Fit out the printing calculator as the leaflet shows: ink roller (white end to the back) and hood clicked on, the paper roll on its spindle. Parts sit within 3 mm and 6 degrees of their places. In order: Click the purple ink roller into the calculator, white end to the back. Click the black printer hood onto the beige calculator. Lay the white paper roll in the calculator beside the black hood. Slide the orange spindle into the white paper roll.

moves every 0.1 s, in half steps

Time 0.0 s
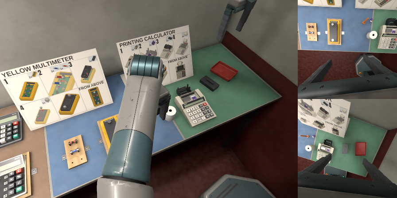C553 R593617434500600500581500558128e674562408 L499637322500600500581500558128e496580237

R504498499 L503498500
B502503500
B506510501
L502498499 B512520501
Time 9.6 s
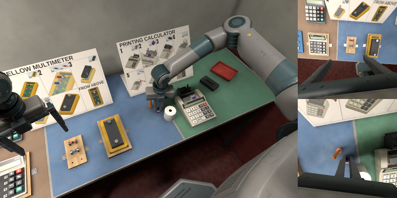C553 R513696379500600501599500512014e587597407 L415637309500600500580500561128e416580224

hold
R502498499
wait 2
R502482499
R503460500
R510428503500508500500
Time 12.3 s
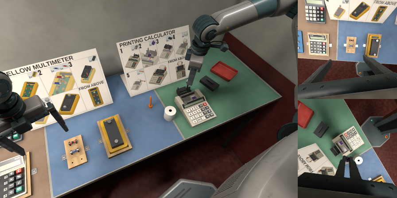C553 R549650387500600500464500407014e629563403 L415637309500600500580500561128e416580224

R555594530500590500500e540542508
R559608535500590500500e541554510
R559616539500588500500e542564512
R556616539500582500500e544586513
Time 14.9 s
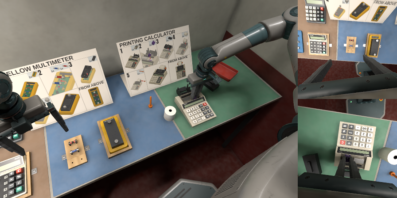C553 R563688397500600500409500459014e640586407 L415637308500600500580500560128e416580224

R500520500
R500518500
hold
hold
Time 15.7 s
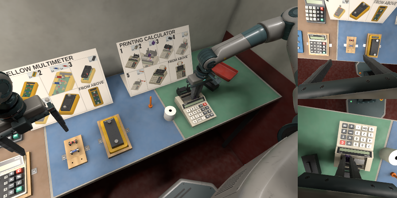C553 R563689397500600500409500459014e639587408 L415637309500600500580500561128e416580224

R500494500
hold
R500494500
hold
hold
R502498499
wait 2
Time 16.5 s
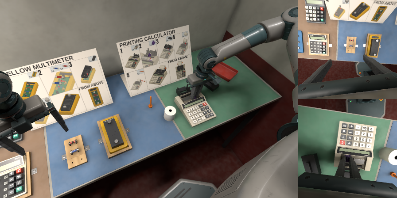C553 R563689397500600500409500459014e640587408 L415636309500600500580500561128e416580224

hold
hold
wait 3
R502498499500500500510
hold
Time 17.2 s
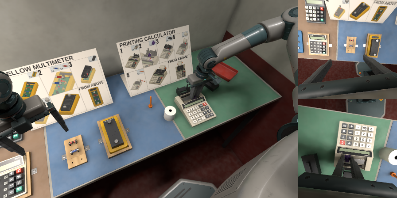C553 R563689397500600500409500459024e640587408 L415637309500600500580500561128e416580224

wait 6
R500500497
hold
hold
hold
R502482499
R503464500
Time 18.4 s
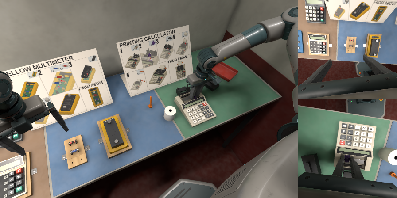C553 R562689397500600500409500459024e640587408 L415637309500600500580500561128e416580224

R511442509500498500500
R522432521500494500500
R545442544500488500500
R566460566500482500500e576494476
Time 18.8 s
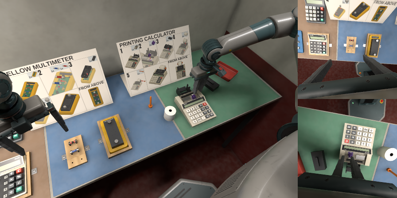C553 R566679401500600500411500455024e645584406 L415637309500600500580500561128e416580224

R583478584500478500500e581506473
R589486592500476500506e580508471
R591488592500476500500
R589488592500476500510
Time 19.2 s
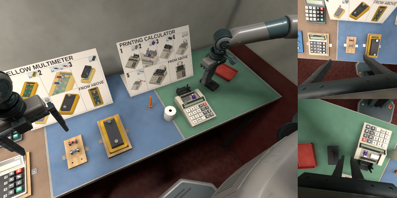C553 R580677415499600500417499444024e659585401 L415637309500600500580500561128e416580224

R581490585500478500500
R572496574502480499514
R550508550
R530520528502492499500
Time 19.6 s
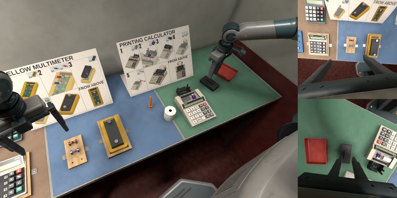C553 R590676426499600499423499436038e668588397 L416637309500600500580500561128e416580224

R514520510
hold
hold
hold
hold
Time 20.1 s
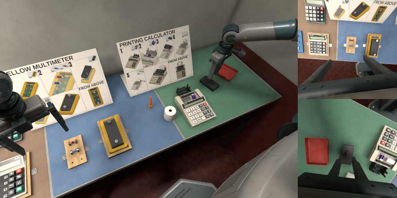C553 R592679427500600500424500435038e668589397 L415637309500600500580500561128e416580224

R500512497
R499526498
R500538497
R500544497
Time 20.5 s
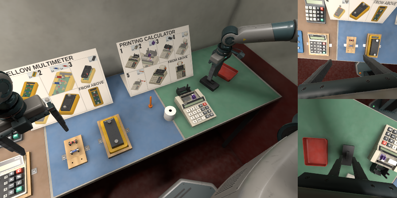C553 R591682427500600500424500435038e667590397 L415637309500600500580500561128e416580224

R500542497
R500538497503500500486
R500528497
R500520497
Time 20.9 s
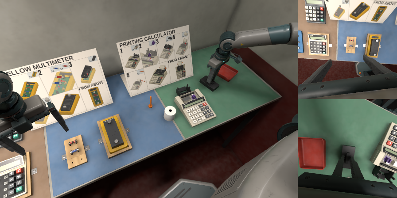C553 R591689427500600500424500435024e666592398 L415637309500600500580500561128e416580224

R502512499500500500500
R500508500
hold
hold
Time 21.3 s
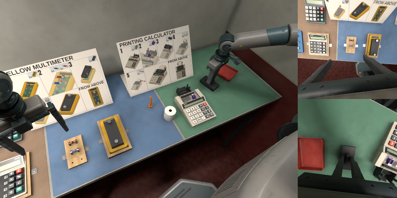C553 R591691427500600500424500435024e666593399 L415637309500600500580500561128e416580224

R500498497
R500498497500500500476
hold
hold
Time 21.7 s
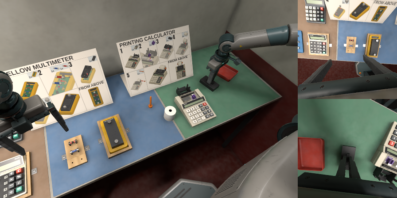C553 R591691427500600500424500435011e666593399 L415637309500600500580500561128e416580224

hold
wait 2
R502480499
R499462496500498500500
R489434488500488500500
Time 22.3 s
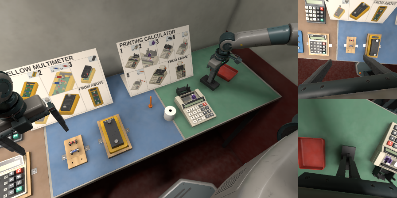C553 R591688427500600500424500435011e666592398 L415637309500600500580500561128e416580224

R474416474500472500500
R453412454500450500500e480466507
R436418440500432500500e463458514
R423432429500418500500
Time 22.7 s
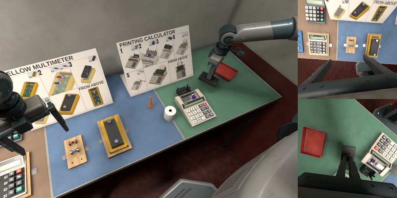C553 R584675421500600501444500417011e665588398 L416637309500600500580500561128e416580224

R418444425499414498500
R417460424499412498500
R419476423498410501500
R419494423498410501500e421480526
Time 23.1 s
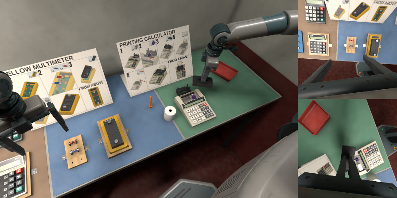C553 R571669409500600500490500401011e655582402 L415637309500600500580500561128e416580224

R419508423498412501500e414484526
R422520427498418501500
R431528436500426500500
R453536454498448501500
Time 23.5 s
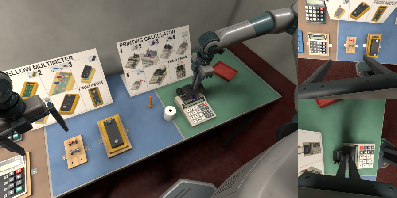C553 R558672398500600500534500406011e641581406 L415637309500600500580500561128e416580224

R474540474
R492530489
R499518496501496502500
hold
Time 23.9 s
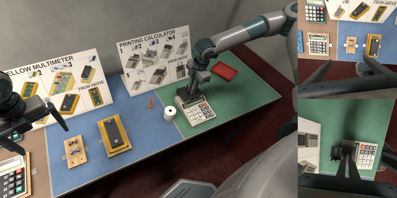C553 R556677396500600500542500409011e637583408 L415637309500600500580500560128e416580224

hold
R502498499
hold
R503500500
R502504503500500497500
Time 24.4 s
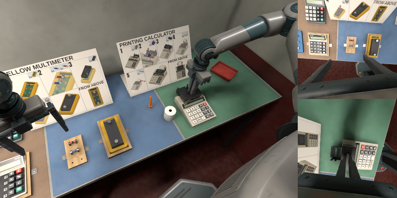C553 R556677396500600500542500409011e637583408 L415637309500600500580500561128e416580224

R503508505503500493500
R502510503503500490500
R501512502503500490500
R500512500504500492500
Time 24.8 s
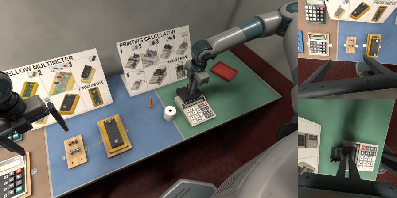C553 R556679397504600501542499409011e634583408 L415637309500600500580500561128e416580224

R502512499
R502510499502500496500
R502508496
R498506494
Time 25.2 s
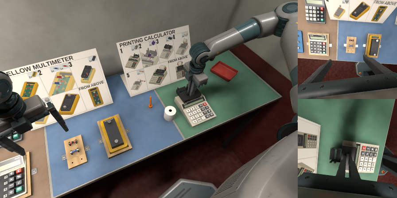C553 R556681396507600502542500409011e631584409 L415637309500600500580500560128e416580224

R499504491501500502500
R500502493499500506500
R502502496497500507500
R504504499495500511500
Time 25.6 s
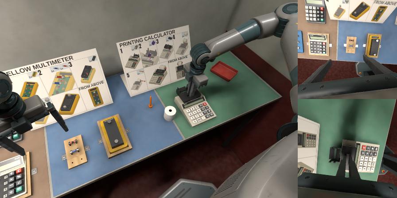C553 R556682396504600502542500409011e632585409 L415637309500600500580500561128e416580224

R504506499494500509500e525506497
R504508499494500509500
R504510499
R502512499
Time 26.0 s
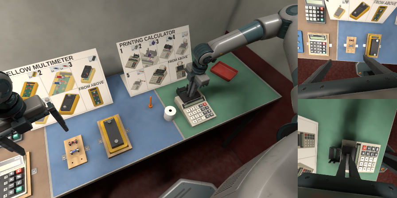C553 R556683396500600499542500409011e635586408 L415637309500600500580500561128e416581224

R502512499
R502512499
R502516499
R502520499
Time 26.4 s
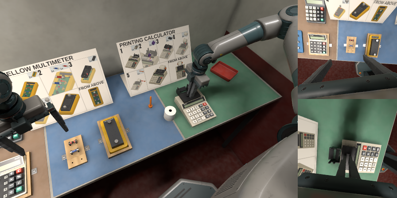C553 R556684396500600500542500409011e635586408 L415636308500600500580500560128e416580224

R502524499
R503528500
R502528499
hold
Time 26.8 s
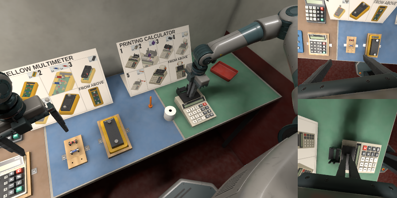C553 R556684396500600500542500409011e635587408 L416637308500600500580500560128e416581224

hold
hold
R503516498
R503504498
R503498498
